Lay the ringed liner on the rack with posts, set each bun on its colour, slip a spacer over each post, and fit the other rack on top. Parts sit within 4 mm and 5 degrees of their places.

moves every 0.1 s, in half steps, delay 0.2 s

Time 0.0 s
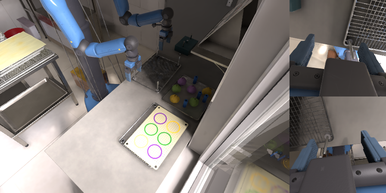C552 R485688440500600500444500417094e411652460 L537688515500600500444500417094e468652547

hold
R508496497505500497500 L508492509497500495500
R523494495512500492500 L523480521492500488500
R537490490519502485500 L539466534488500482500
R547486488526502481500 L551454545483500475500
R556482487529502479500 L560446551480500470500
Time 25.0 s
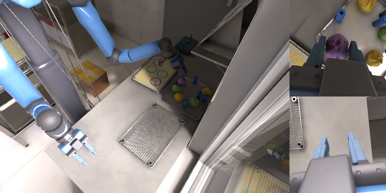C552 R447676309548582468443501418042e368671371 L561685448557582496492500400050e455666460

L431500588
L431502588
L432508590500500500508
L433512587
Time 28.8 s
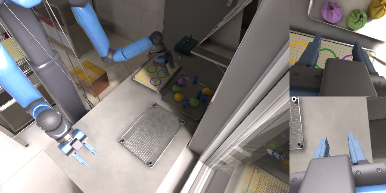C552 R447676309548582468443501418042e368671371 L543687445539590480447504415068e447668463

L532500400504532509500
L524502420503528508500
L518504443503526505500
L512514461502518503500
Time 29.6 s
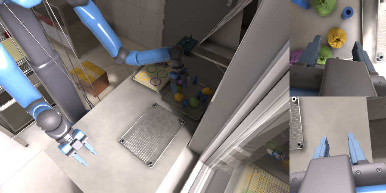C552 R447676309548582468443501418042e368671371 L554691412520594472419500441068e469658451

hold
L498520501
L498544501500502500497
L499556503
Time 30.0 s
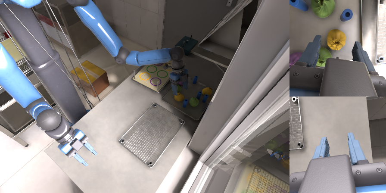C552 R447676309548582468443501418042e368671371 L554692411520594472419500441068e469658451

L501556502
L500544500
L500530500499500498497
L500514500
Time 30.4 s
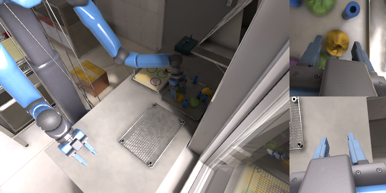C552 R447676309548582468443501418042e368671371 L554704412519594472418500442065e467659451

L498504501500500500497
hold
L500500500502500499497
hold
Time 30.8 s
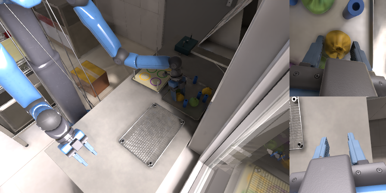C552 R447676309548582468443501418042e368671371 L554707412520594472418500442059e466660452

hold
hold
L500498500500498500497
L500498500500498500496
L500500500500500500508
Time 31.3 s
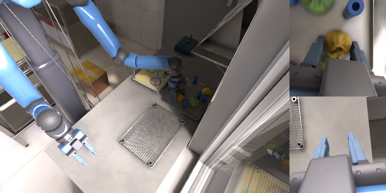C552 R447676309548582468443501418042e368671371 L554707412520594473418501442057e466660451

hold
L500498500500500500508
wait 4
L498474501
L497446507500500500508
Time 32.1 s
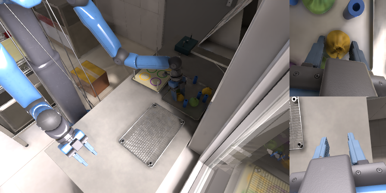C552 R447676309548582468443501418042e368671371 L554707412520594473419501442054e466660451

L496422519
L494408535
L491412556
L489428574
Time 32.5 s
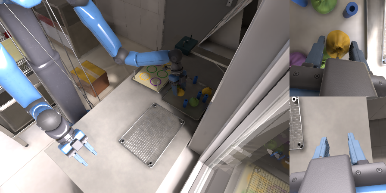C552 R447676309548582468443501418042e368671371 L553694414520594473419501442053e467659452

L487448590498492501508
L485466601498482501500
L485482608500480500500
L483492609500480500500
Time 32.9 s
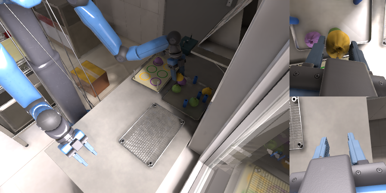C552 R447676309548582468443501418042e368671371 L551680431522594473421500438052e468660457

L483500609501480502500
L485508608503480501500
L484520606503480501508
L485532601500482500500
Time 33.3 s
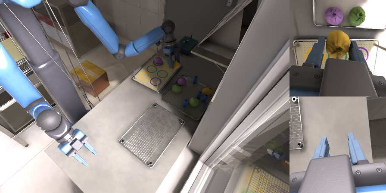C552 R447676309548582468443501418042e368671371 L548678455525594476432500427052e464662465

L487550585500488500500
L491564566500490500500
L495560539502492499500
L497546517502494499500
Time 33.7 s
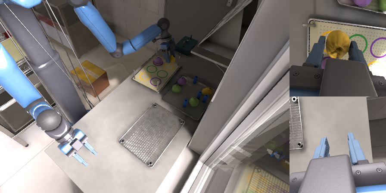C552 R447676309548582468443501418042e368671371 L544687476527594479441500420051e458664472

L498524504
hold
hold
hold
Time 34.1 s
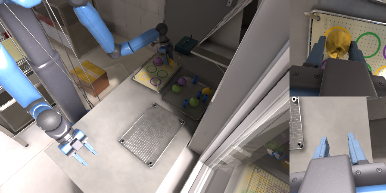C552 R447676309548582468443501418042e368671371 L544696479528594481444500417051e454666472

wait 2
L502498499
hold
L500498500
hold
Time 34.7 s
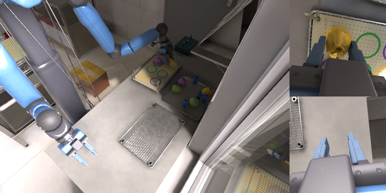C552 R447676309548582468443501418042e368671371 L544696479528594481443500418051e454666472

hold
L498520501
L497540499
L497540499
L498528501500500500517
L498514501
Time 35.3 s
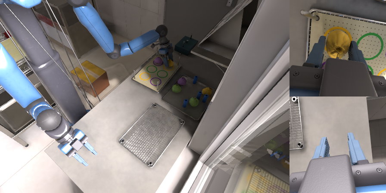C552 R447676309548582468443501418042e368671371 L544700479528594481444500417051e453666472

hold
hold
hold
hold
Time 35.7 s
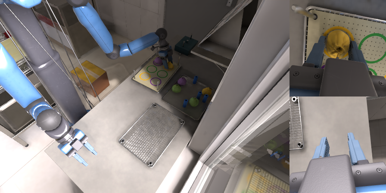C552 R447676309548582468443501418042e368671371 L544704479528594481443500417053e452667472

hold
hold
L501472497
L503446493
L513442472500496500500
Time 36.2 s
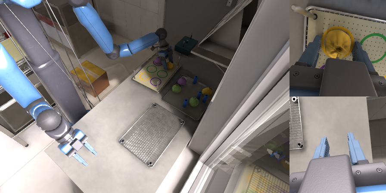C552 R447676309548582468443501418042e368671371 L543703479528594481444500417068e451667472

L521452448499490498500
L531470427499482498500
L535490415499476498500
L539498407499474496500
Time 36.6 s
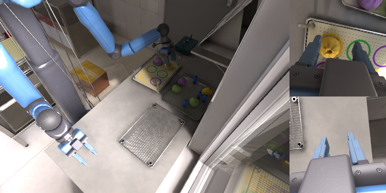C552 R447676309548582468443501418042e368671371 L547692471530594482448500414068e455666470

L541498402499474496500
L541498399498474497500
L542500400498474497500
L542500400499472496500
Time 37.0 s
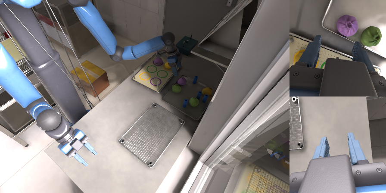C552 R447676309548582468443501418042e368671371 L556691450535593489466501406068e459664463

L541498399499472496500
L541498399498474497500
L541498399498474497500
L541498402498474497500
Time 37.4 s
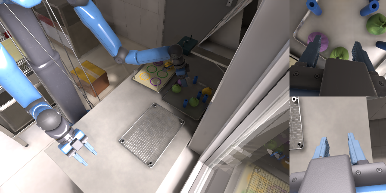C552 R447676309548582468443501418042e368671371 L565691428539592496487501401068e467660453

L538498408498476497500
L529498428498482497500
L519496452498488497500
L509498477499494498500
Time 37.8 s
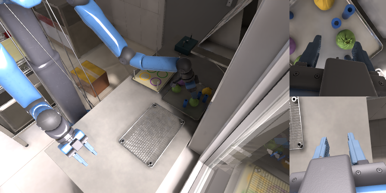C552 R447676309548582468443501418042e368671371 L574691407541591503506500400068e477650441

hold
hold
hold
hold
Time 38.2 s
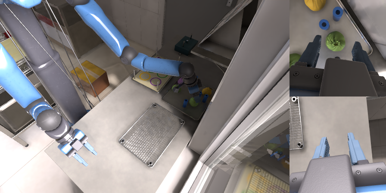C552 R447676309548582468443501418042e368671371 L576691402542591504510500400068e480646436

hold
hold
L500500500
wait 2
L500522500
L501544502502500499497
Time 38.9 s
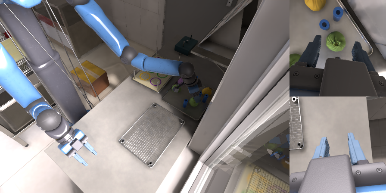C552 R447676309548582468443501418042e368671371 L576691403542591504509500400068e480646436

L501556502
L500558500
L500546500500500500497
L498528501
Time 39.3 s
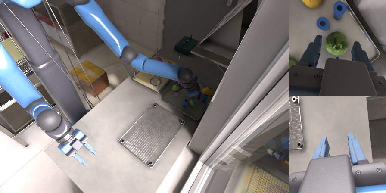C552 R447676309548582468443501418042e368671371 L576701403542591505510501400065e480646436

L500512500499500498497
hold
L500500500500500500497
hold
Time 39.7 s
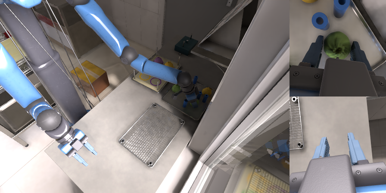C552 R447676309548582468443501418042e368671371 L576707403543590505510500400059e480646436

L500500500500500500497
hold
L498494501
L496474505
L492450513
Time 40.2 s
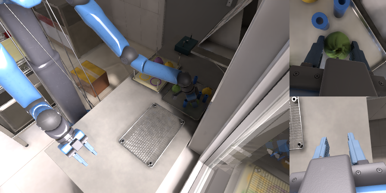C552 R447676309548582468443501418042e368671371 L576707403543590505510500400055e480646436

L474434534500500500497
L456432557500500500496
L444450575500500500508
L437468587
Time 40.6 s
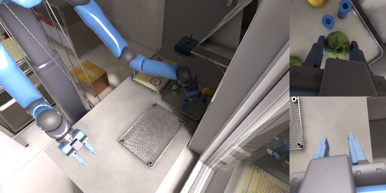C552 R447676309548582468443501418042e368671371 L574697406543590504510500400053e477650439

L435484591501498502508
L435492591
L433498592
L433502592500500500508
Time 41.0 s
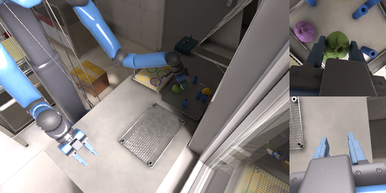C552 R447676309548582468443501418042e368671371 L560689424543590504510500400051e464660449

L433506592
L446506574501500502497
L474502536
L496502508501500502497
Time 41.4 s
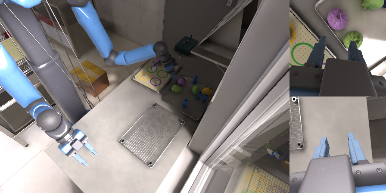C552 R447676309548582468443501418042e368671371 L546689444543590504510500400049e449668459

hold
L502500499500498500497
hold
L498498501500500500497
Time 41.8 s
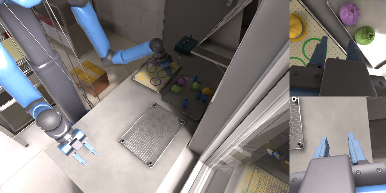C552 R447676309548582468443501418042e368671371 L542690448542591504509500400043e446668460

hold
L500500500500500500497
hold
L500500500500500500497
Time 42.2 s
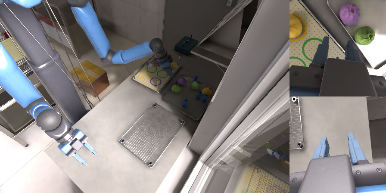C552 R447676309548582468443501418042e368671371 L542690448542591504510500400037e446668460

hold
L498498501500500500497
hold
L500500500500500500497
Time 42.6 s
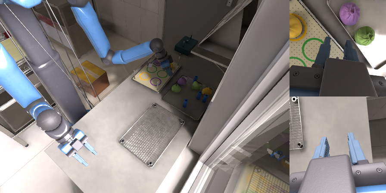C552 R447676309548582468443501418042e368671371 L542690448542591504510500400031e446669460

hold
L500500500500500500497
L500498500
L500498500500500500497
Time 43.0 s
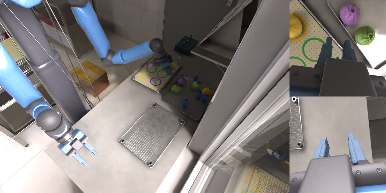C552 R447676309548582468443501418042e368671371 L542690448542591504510500400025e446669460

hold
L500500500500500500497
hold
L500500500500500500497
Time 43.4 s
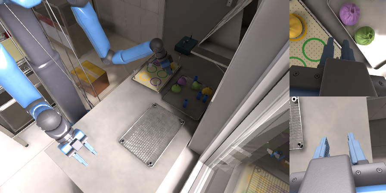C552 R447676309548582468443501418042e368671371 L542690448542591504510500400019e446668460

hold
L500500500500500500497
hold
L500498500500500500497
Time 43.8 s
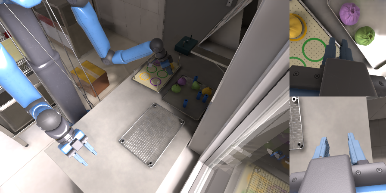C552 R447676309548582468443501418042e368671371 L542690448542591504510500400013e446668460

hold
L498498501500500500497
L500482500500506500500
L503456498501514502540
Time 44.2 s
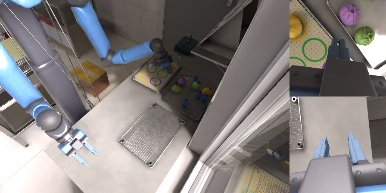C552 R447676309548582468443501418042e368671371 L542690448542591504510500400003e446668460

L518440495499524503540
L533438492501532504540
L547454491502536506540
L554476491502538506540
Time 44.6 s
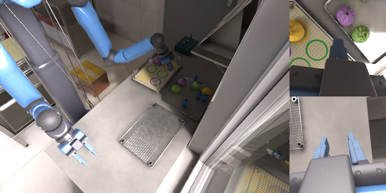C552 R447676309548582468443501418042e368671371 L544681448541591500499500400005e451667460

L556498490501538504531
L553516489501538504500
L544540490501536504500
L533562492501536502500
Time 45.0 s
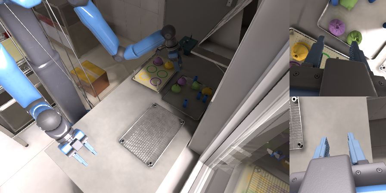C552 R447676309548582468443501418042e368671371 L555676446536593490471501404062e465661460

L519566497501528502500
L508554497501520502500
L502532499500510500500
L497514499
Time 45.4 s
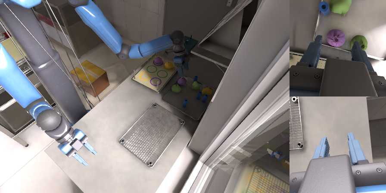C552 R447676309548582468443501418042e368671371 L563687444529594482447500415064e470658461

L498502501500500500500
hold
hold
L500514500
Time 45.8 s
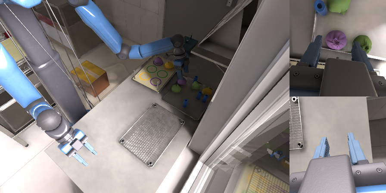C552 R447676309548582468443501418042e368671371 L563692444528594481443500418064e470659461

L500536500
L499552498
L500556500500500500497
L500548500500500500496
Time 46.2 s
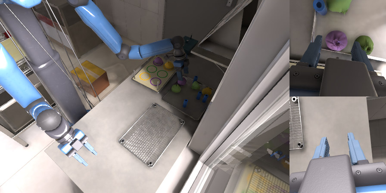C552 R447676309548582468443501418042e368671371 L563695444528594481444500417064e469659461

L498534501
L498518501
L500506500
L500500500500500500497
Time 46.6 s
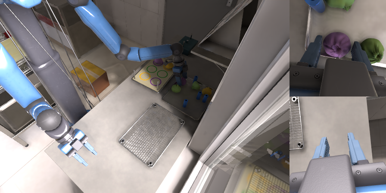C552 R447676309548582468443501418042e368671371 L563706444528594481443500418064e468660461

hold
L500500500500500500497
hold
hold
hold
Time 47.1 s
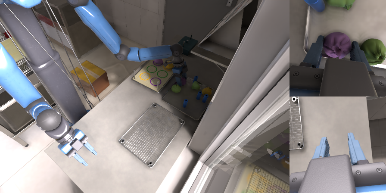C552 R447676309548582468443501418042e368671371 L563707444528594481443500418057e468660461

L500500500500500500497
L500500500500500500496
L500500500500500500508
hold
L500500500500500500508
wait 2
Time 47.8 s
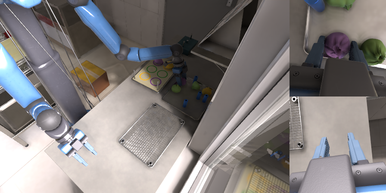C552 R447676309548582468443501418042e368671371 L563707444528594481443500418053e468660461

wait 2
L486478500
L468458499
L438454500500500500508
L410462502500500500500
L396474502
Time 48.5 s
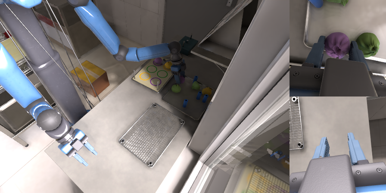C552 R447676309548582468443501418042e368671371 L559701444528594481444500417052e465661461

L390486500
L390494500
L397496500
L422498501
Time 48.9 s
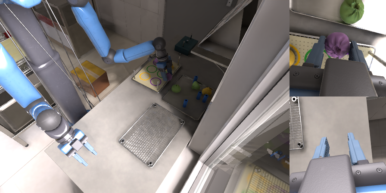C552 R447676309548582468443501418042e368671371 L536696444529594481444500417051e447668462

L445500500500500500508
L471500500
hold
hold
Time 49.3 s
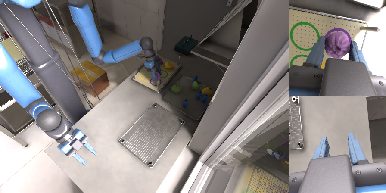C552 R447676309548582468443501418042e368671371 L520696444529594481444500417051e431671464

hold
hold
hold
L500520500
L498540501
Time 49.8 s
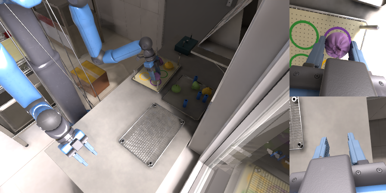C552 R447676309548582468443501418042e368671371 L520696444529594481444500417051e430671464

L497540499
L500528500500500500518
L498514501
hold
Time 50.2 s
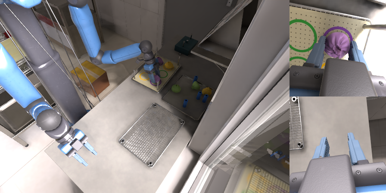C552 R447676309548582468443501418042e368671371 L520702444529594481444500417050e427671464

L500500500
hold
hold
hold
L502474499
